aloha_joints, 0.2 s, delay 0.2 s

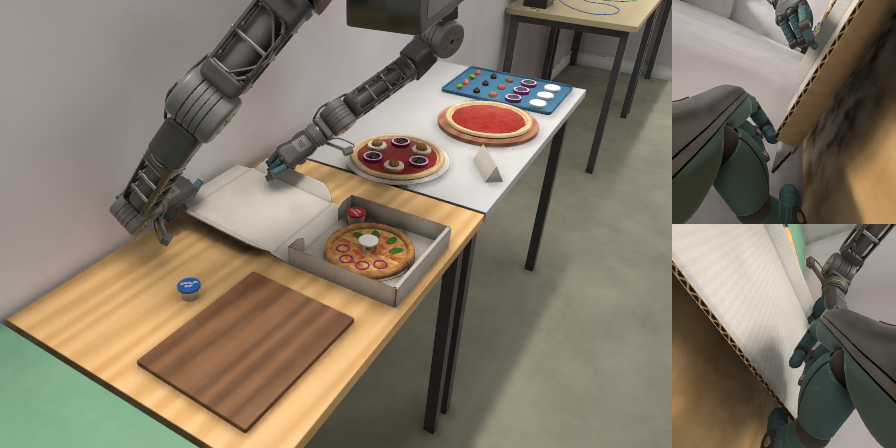R joints -5 27 -59 94 -34 -13 4, 316 12 33, 62 7 -78, 12 98 18, 29, tips 16 16 107, 16 78 108, 6 43 74, -10 41 66. L joints 33 37 -82 43 -10 66 10, 451 218 31, 41 -56 -72, 29 83 -48, 30, tips 16 -16 107, 16 -78 108, 6 -44 74, -10 -41 66. Torso joints 563. Base. Camera -420 1196 811, 36 -75 -55, -90 -43 0
[0.584, 0.641, -1.433, 0.746, -0.181, 1.146, 0.171, 0.31, 0.016, -0.016, 0.107, 0.016, -0.078, 0.108, 0.006, -0.044, 0.074, -0.010, -0.041, 0.066, -0.090, 0.476, -1.034, 1.641, -0.585, -0.223, 0.065, 0.31, 0.016, 0.016, 0.107, 0.016, 0.078, 0.108, 0.006, 0.043, 0.074, -0.010, 0.041, 0.066, 0.563, 0.000, 0.000, 0.000]

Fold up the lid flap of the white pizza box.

[0.571, 0.597, -1.434, 0.785, -0.197, 1.049, 0.170, 0.31, 0.016, -0.016, 0.106, 0.016, -0.079, 0.108, 0.006, -0.044, 0.074, -0.010, -0.041, 0.066, -0.109, 0.468, -1.013, 1.640, -0.606, -0.206, 0.066, 0.30, 0.016, 0.016, 0.107, 0.016, 0.078, 0.108, 0.006, 0.044, 0.075, -0.010, 0.040, 0.066, 0.563, 0.000, 0.000, 0.000]
